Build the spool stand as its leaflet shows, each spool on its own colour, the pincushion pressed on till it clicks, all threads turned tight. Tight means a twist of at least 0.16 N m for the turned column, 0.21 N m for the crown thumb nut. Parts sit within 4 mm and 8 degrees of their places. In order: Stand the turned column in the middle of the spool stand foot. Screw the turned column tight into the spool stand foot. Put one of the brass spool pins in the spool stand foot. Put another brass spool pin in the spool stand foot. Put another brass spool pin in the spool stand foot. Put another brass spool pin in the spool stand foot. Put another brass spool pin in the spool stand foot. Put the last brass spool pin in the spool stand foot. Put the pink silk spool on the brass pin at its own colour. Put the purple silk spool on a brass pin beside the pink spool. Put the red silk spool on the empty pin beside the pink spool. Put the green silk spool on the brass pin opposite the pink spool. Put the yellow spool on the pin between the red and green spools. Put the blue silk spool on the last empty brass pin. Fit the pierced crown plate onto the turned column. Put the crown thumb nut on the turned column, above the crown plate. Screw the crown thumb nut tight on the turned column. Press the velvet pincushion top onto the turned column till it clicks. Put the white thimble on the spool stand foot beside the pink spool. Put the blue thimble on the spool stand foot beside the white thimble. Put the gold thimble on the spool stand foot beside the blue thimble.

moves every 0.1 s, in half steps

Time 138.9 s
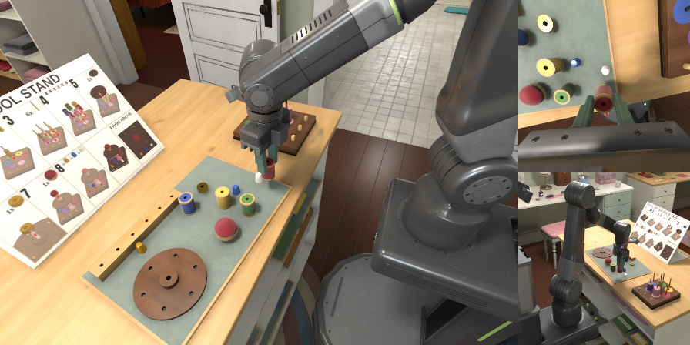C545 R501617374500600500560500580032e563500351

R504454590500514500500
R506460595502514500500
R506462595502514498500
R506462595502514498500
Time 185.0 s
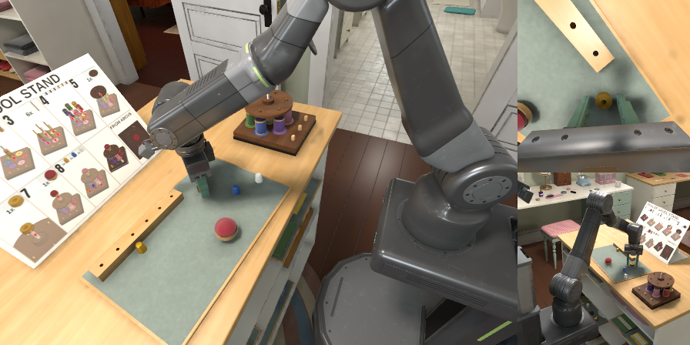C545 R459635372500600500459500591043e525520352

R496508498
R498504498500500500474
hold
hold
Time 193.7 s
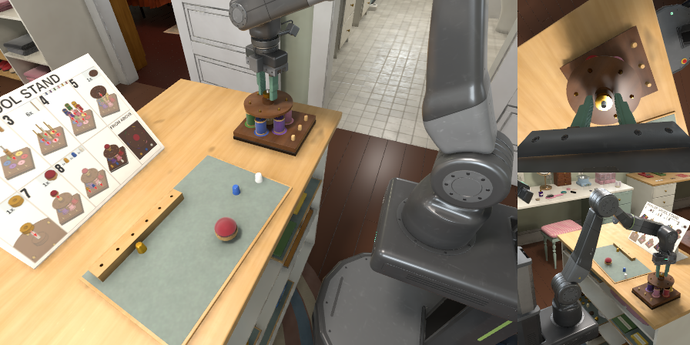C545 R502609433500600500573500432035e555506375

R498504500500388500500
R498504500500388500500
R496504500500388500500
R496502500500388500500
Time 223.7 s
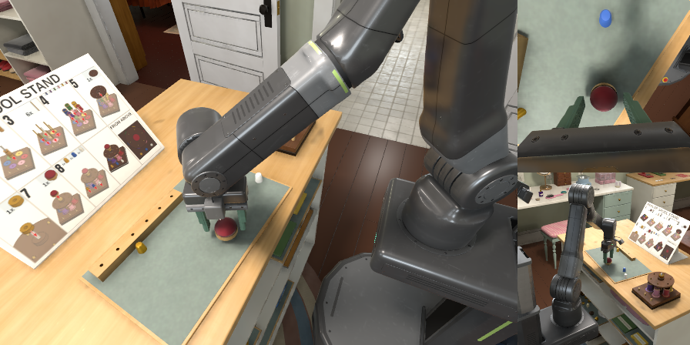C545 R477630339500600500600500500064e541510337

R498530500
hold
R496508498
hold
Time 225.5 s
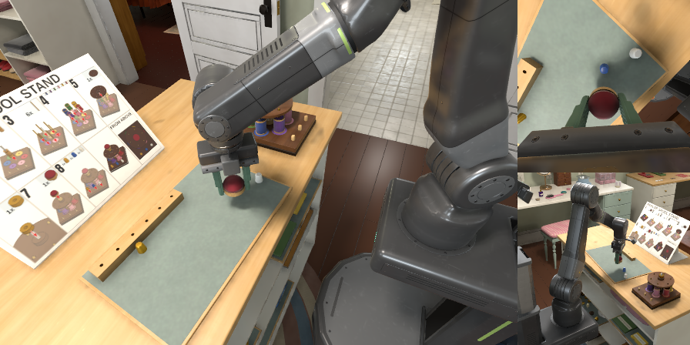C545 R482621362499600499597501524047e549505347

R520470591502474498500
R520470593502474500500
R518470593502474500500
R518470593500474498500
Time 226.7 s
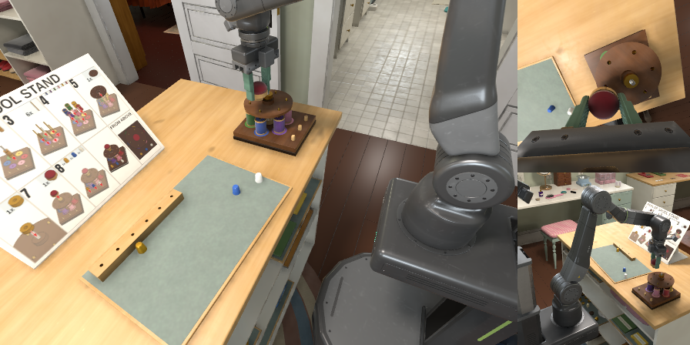C545 R497599423500600499567501574047e558503368

R515476573502480498500
R509484551500486498500
R502494528500492500500
R499500510
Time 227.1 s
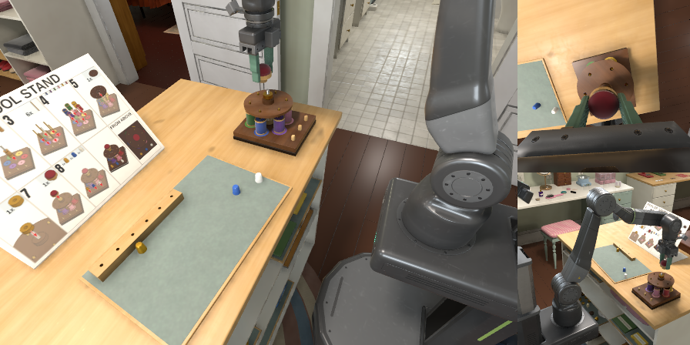C545 R500595435500600500558501581046e557505373

hold
hold
hold
R507514492
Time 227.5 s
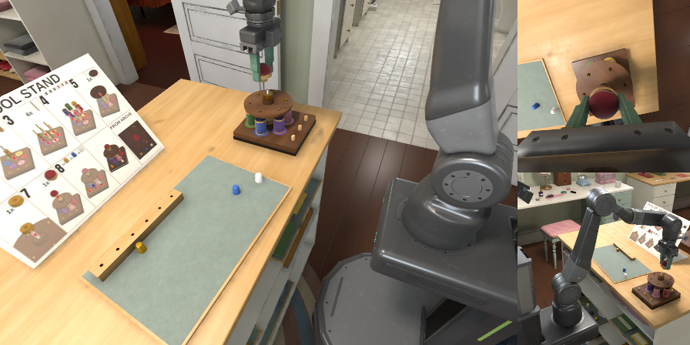C545 R500595435500600500558500581046e557505373

R515524487
R511526489
R502522496
R496520500500498498500
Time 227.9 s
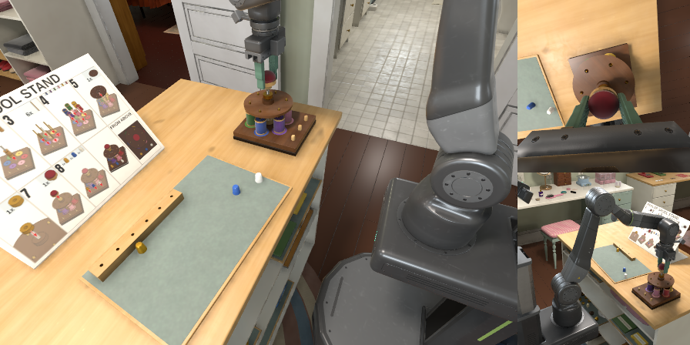C545 R502600433500600500558500581046e558504372

R498520500
R498518498
R498514500
R496510500
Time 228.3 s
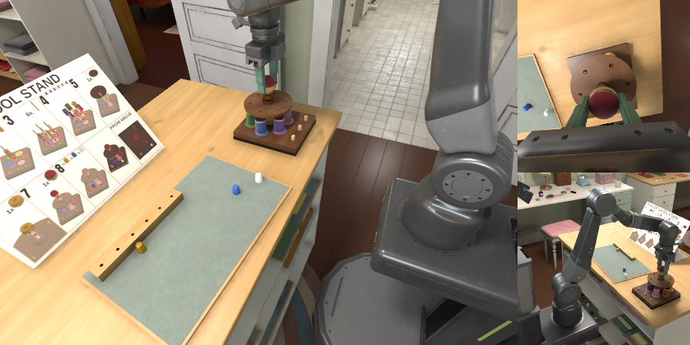C545 R502603433500600500558500582046e557505373

hold
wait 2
R496508500
R496516500
R498522498
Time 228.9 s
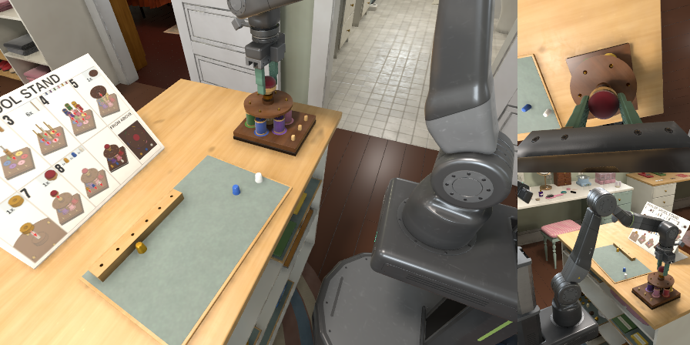C545 R502603433500600500558500582046e557505373

R498526498
R496528500
R496526500
R498516500
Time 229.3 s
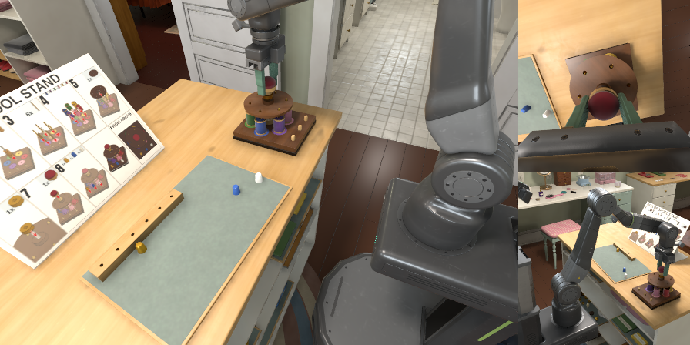C545 R502604433500600500558500582046e556505374

R498506498
R498500498
R498494498
hold
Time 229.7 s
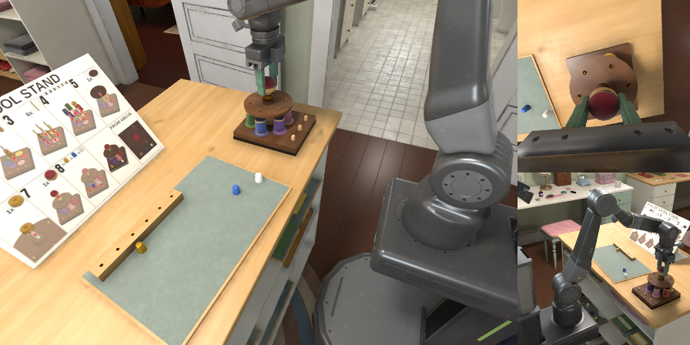C545 R502604433500600500558500582046e557505373

R498494500500500500500
hold
hold
R496494500500500500512
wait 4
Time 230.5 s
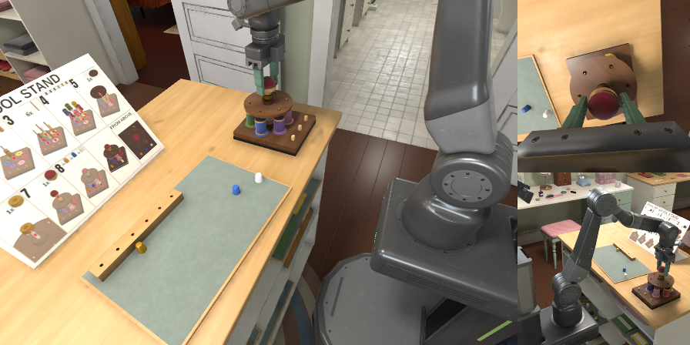C545 R502603433500600500558500582058e557505373

R498502498
R498496498
R498476498
R496450498
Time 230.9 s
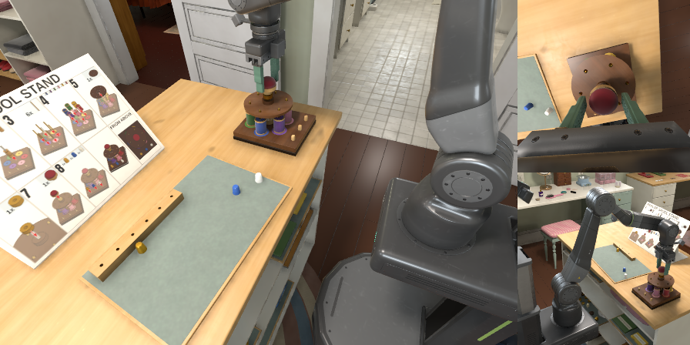C545 R503600433500600500558500582058e558504372

R494426494
R492438471500500500476
R488484437
R483526415
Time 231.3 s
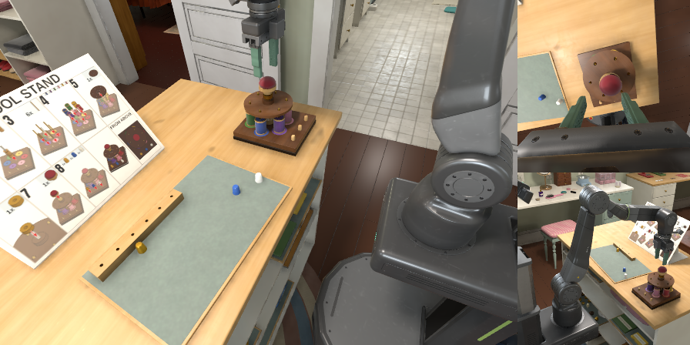C545 R501589427499600500558500582050e563501367

R482548411
R484556411
R484558413
R484558413
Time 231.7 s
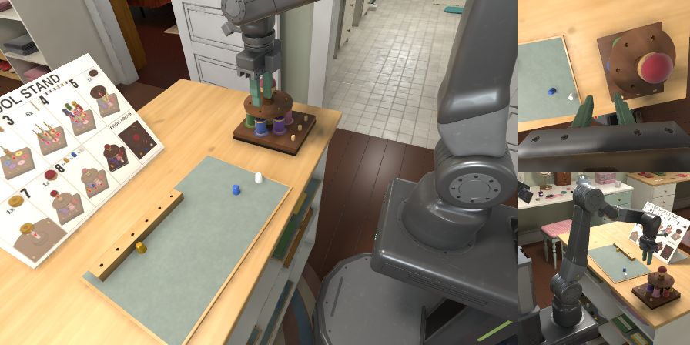C545 R498600407500600500558500582034e564500361

R484558413
R484560413
R483562415
R487568425
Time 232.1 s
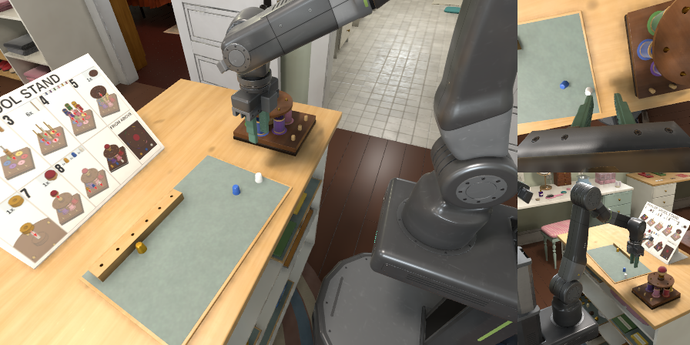C545 R496612388500600500558500582034e560501356

R488576439
R491570459
R493554480
R497534492
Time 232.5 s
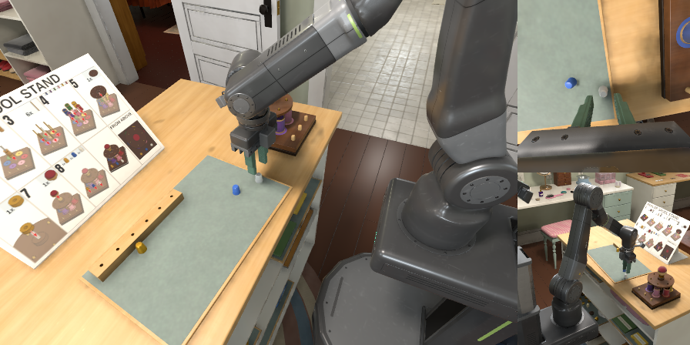C545 R494626379500600500558500582034e552504354

hold
hold
hold
R498520500
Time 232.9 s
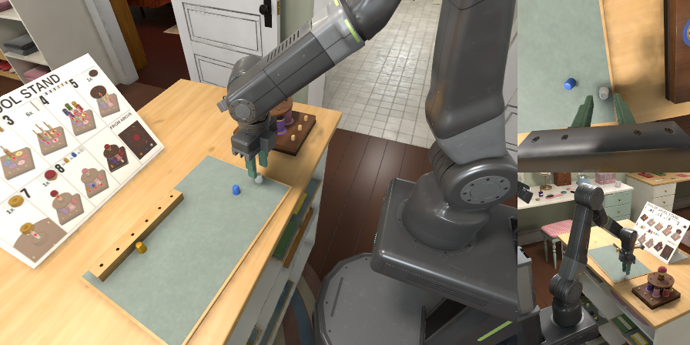C545 R494628379500600500558500582034e551504354

R498536500500500498500
R496540500
R496532500
R498520500
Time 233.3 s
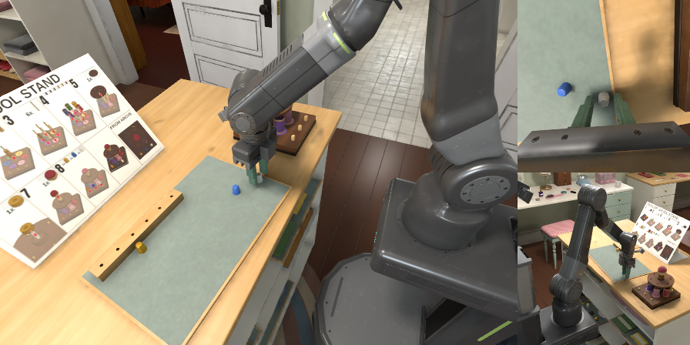C545 R494635379501600500558500582034e545507355

hold
hold
R496502498500500500474
hold
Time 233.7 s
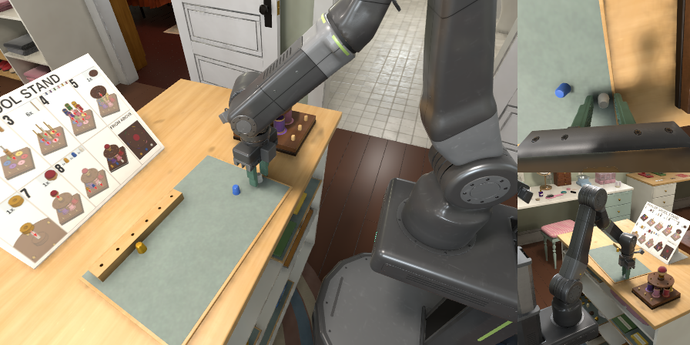C545 R494635379500600500558500582034e545507355

hold
R498504500
hold
hold
R498500500
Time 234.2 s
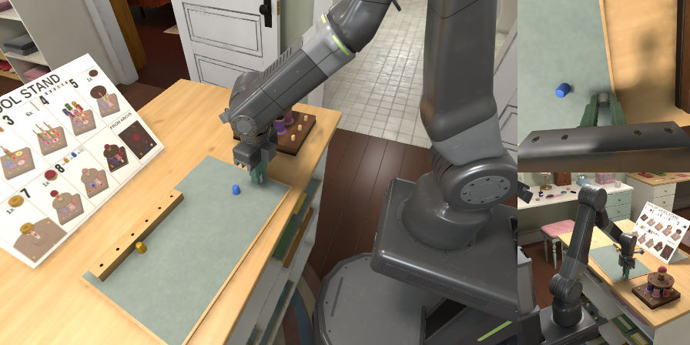C545 R494635379500600500558500582017e545507355

R498482502
R501462508
R514440525
R527430546
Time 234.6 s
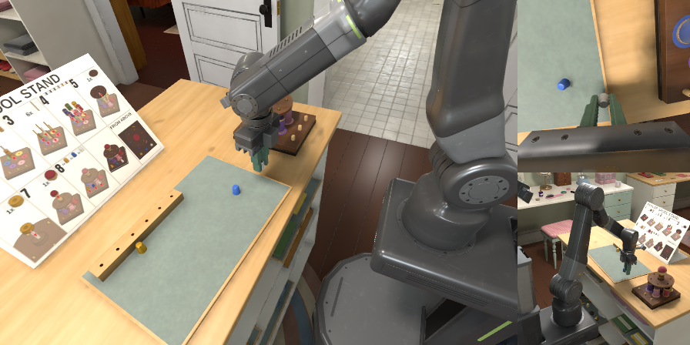C545 R497625383500600500558500582017e552504355

R540438565
R549454577
R553470586
R554480588
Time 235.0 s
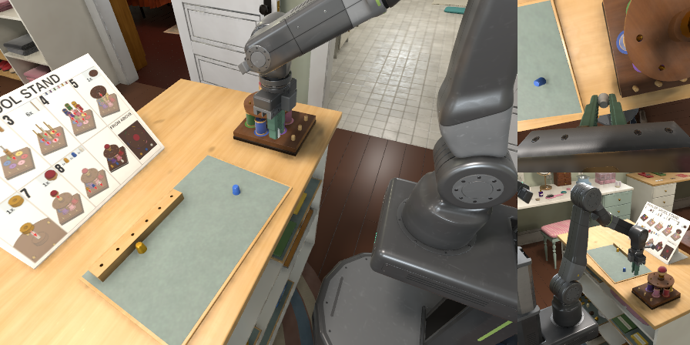C545 R508615400500600499558501582017e564500359

R554484588
R556484590
R556486590
R556492590
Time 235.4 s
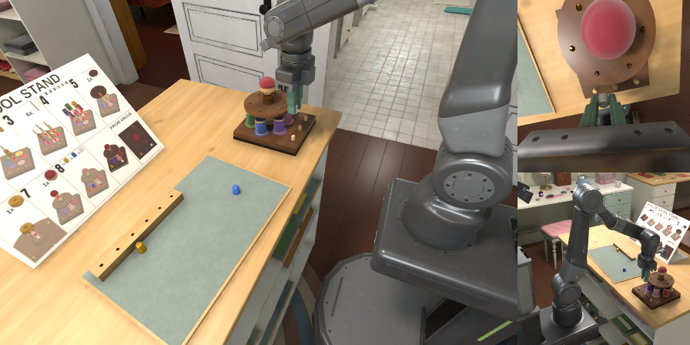C545 R521611420500600499558501582017e569500364

R553508586
R545528575
R527540546
R511540521
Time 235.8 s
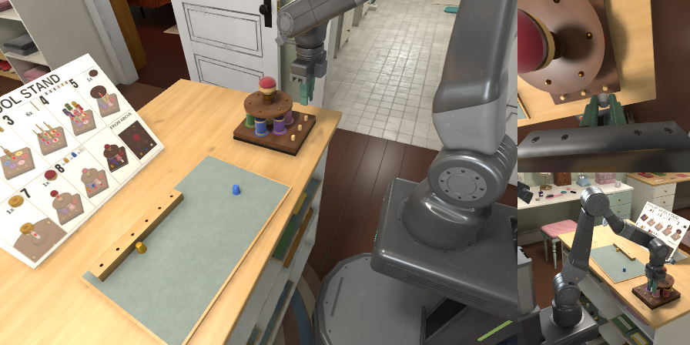C545 R529616433500600499558500582017e568501372

R502526504
hold
R496504500
hold
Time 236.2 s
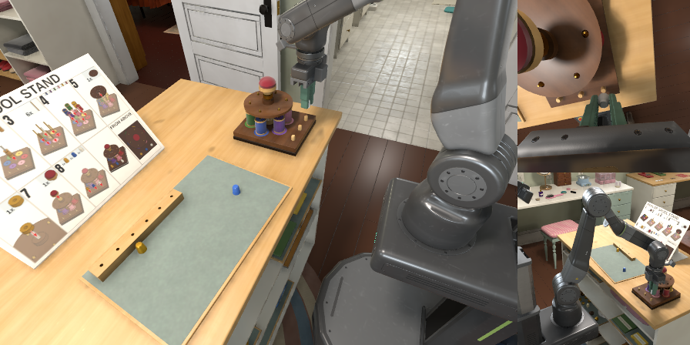C545 R530618433500600500558500582017e566502373

hold
hold
R496522498
R496538498
R498538500
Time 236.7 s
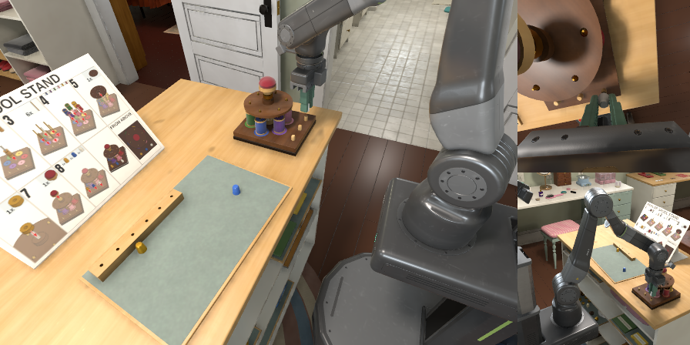C545 R530622433500600500558500582017e564503375

R498526500
R498520498
R496518498
R496518500
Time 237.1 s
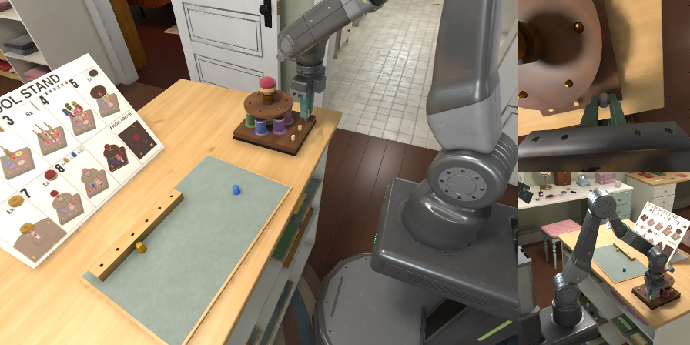C545 R530627433500600500558500582017e562504377

R498516500
R498516500
R498516500
hold
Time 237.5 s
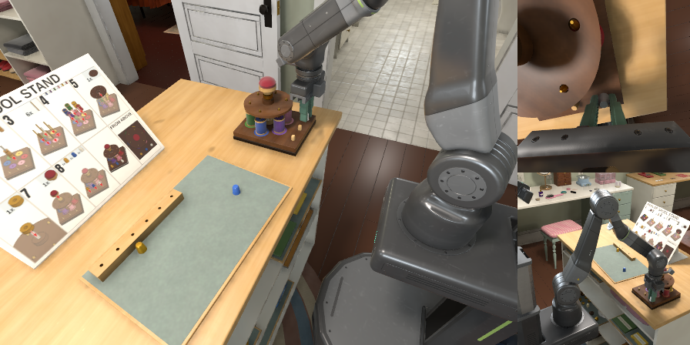C545 R530630434500600500558500582017e560505379

R496504498
hold
hold
R498504500500500500510
R498504500500500500509
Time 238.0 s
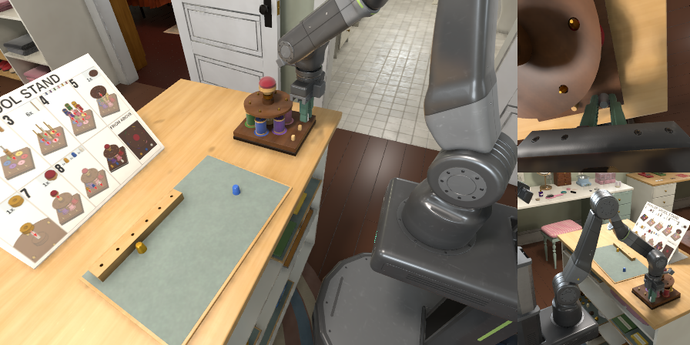C545 R530630434500600500558500582017e560505379

hold
hold
hold
hold
R496500498
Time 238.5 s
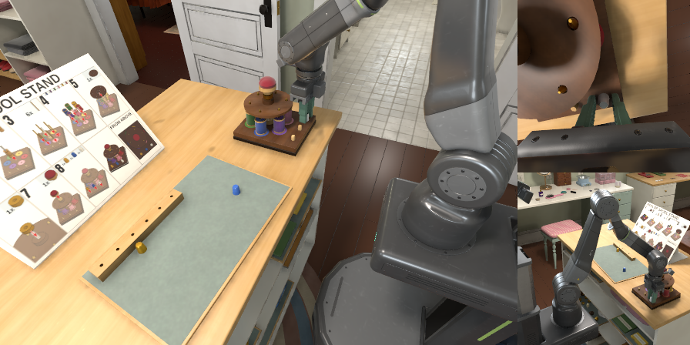C545 R530630434500600500558500582026e560505379

R496484498
R496462500
R498436500
R494420496500500500508
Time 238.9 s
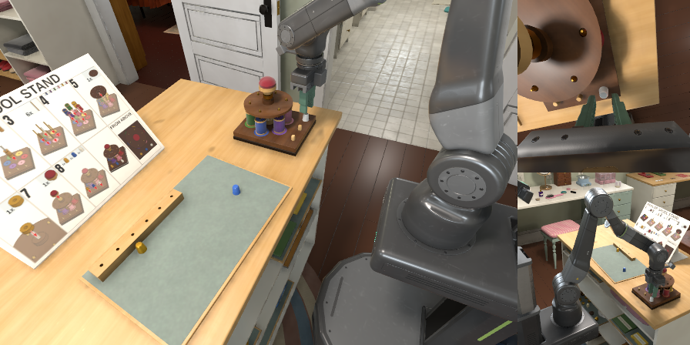C545 R530619434500600500558500582026e565503375

R481422479
R463438458
R448470439
R439500426
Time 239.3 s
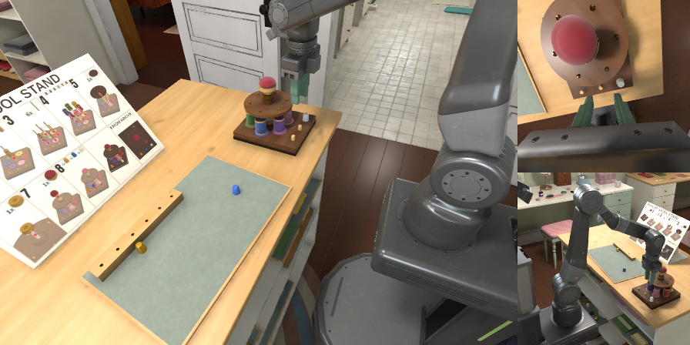C545 R522608423500600500558500582034e570499366

R435514420
R435518420
R435518420
R435518420
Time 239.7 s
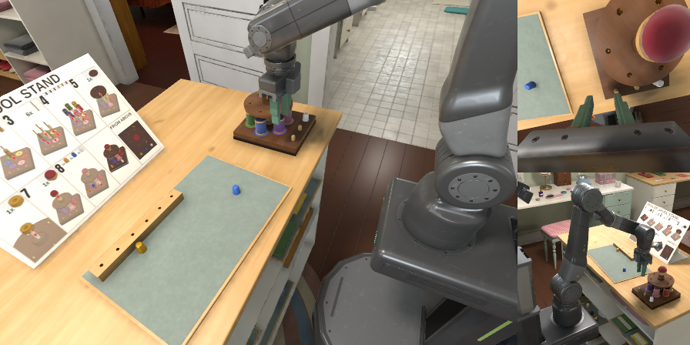C545 R507611403500600501558499582034e565500360

R435518420
R433520420
R433518422
R435518422
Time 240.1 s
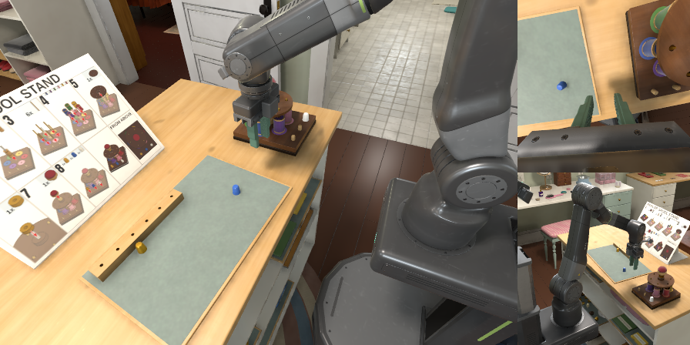C545 R495614388500600501558499582034e559501357

R435522422
R437528422
R444540432
R455554447
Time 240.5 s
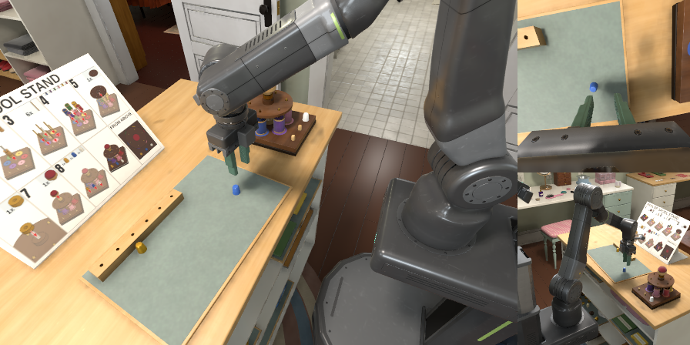C545 R483621373501600500558499582034e549505352

R470552468
R485540485
R496524496
hold
